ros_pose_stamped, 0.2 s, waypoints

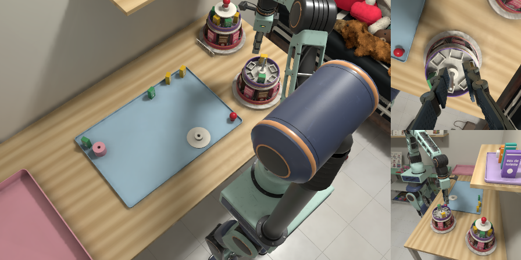R 449 -359 252, 1 0 -100, 62 -78 1, 27. Base. Camera -136 499 1374, 36 -34 -87, -66 -75 2
pose: {position: {x: 0.4490, y: -0.3591, z: 0.2516}, orientation: {x: 0.944, y: 0.331, z: 0.005, w: 0.003}}
gripper: {position: 0.0269}
base: {forward: 0.0000, left: 0.0000, turn_left: 0.000}

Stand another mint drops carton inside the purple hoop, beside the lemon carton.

pose: {position: {x: 0.4628, y: -0.3119, z: 0.2446}, orientation: {x: 0.948, y: 0.318, z: 0.007, w: -0.001}}
gripper: {position: 0.0319}
